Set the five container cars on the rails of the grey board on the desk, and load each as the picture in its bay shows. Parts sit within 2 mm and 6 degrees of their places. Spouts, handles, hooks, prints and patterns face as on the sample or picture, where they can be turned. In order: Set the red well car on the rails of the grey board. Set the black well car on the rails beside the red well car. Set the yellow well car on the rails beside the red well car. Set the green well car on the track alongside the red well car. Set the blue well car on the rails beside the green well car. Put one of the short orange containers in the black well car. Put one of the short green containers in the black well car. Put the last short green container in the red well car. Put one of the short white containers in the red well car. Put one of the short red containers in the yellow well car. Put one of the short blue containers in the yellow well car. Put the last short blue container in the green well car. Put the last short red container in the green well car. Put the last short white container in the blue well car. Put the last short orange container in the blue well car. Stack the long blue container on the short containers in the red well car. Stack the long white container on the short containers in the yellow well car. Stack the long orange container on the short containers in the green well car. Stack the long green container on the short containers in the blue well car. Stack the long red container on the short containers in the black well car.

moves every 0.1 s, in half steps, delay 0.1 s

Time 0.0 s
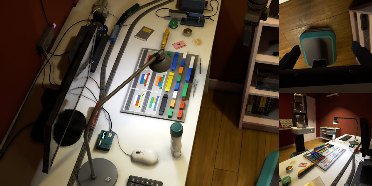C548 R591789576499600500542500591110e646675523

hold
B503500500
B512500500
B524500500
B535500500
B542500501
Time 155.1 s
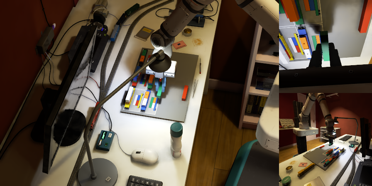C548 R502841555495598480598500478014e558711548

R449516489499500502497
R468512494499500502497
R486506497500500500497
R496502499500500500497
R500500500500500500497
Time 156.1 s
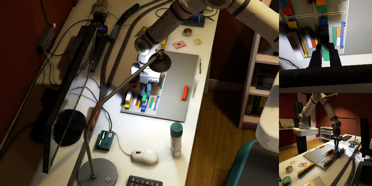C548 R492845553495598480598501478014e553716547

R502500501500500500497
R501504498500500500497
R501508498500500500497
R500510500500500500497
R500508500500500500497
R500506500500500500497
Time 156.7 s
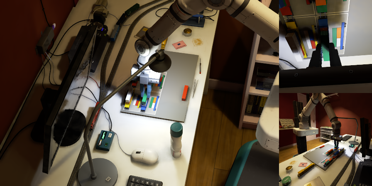C548 R492846553495598480598501478014e553717547

R501506498500500500497
R501504498500500500497
hold
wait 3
R500500500500500500510
R500500500500500500507
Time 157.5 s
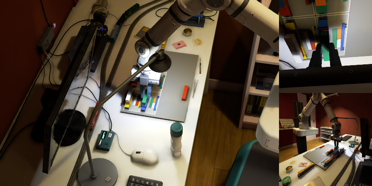C548 R492847553495598480598501478014e552718547

hold
hold
R500496500
R500492500
R500484500
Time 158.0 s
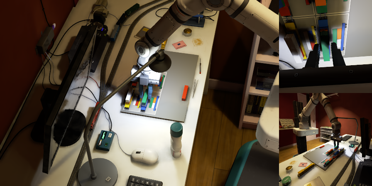C548 R492847553495598480598501478024e552718547

R503476499
R506476500502500501500
R514480503
R532488506504500499500
R553492512507500498500
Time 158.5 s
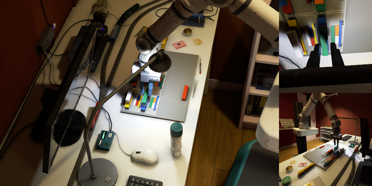C548 R494842553494598480598501478021e555714546

R573500516511500497500
R587506519514502496500
R595512519514502496500
R595516519514500496500
R590520520514500496500
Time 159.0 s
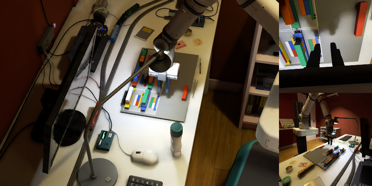C548 R515843557496600491597501477021e563704546

R580522519512500496500
R563518515509500497500
R542514508507500498500
R524508504
hold
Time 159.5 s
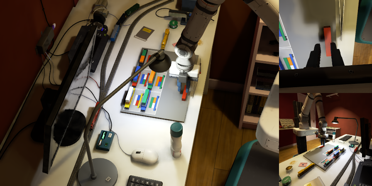C548 R531848561499600500597501478021e566703548

R502500501501500498500
hold
hold
hold
R499510502
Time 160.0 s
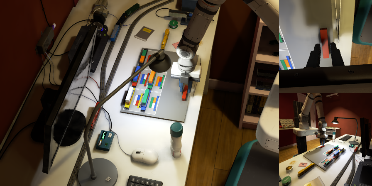C548 R532848561499600500597501478021e565703548

R499518502
R499520502
R500516500
hold
hold
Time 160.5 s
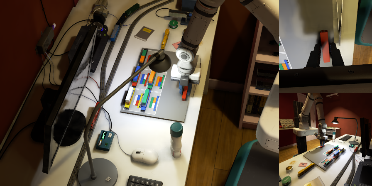C548 R532852561500600500597500477021e563706549

hold
R500500500500500500497
R500500500500500500497
R500500500500500500497
R500500500500500500497
R500500500500500500497
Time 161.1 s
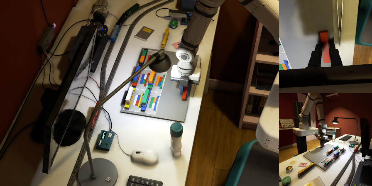C548 R532852561499600500597501477014e563706549

R500500500500500500497
hold
R500498500500500500497
R496492505500500500497
R492482512500500500497
R478468528500500500497
R463454547500500500497
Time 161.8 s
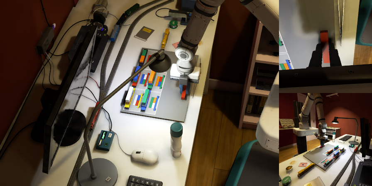C548 R531850562499600500597501477014e564705549

R449452563500500500497
R441460575500500500497
R435476581500500500497
R431488585500500500497
R433496585500500500497
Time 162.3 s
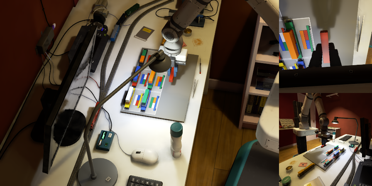C548 R516840581500600500597500477014e565707557

R433500585502500501497
R433502585502500501497
R432506583502500501497
R437512580500500500497
R444518572499500502497
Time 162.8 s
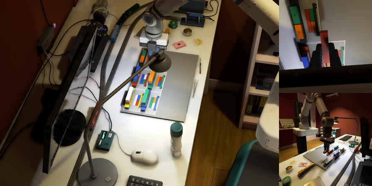C548 R499841603500600500597500477014e558723567

R456518555499500502497
R471514537502500501497
R483508520502500501497
hold
hold
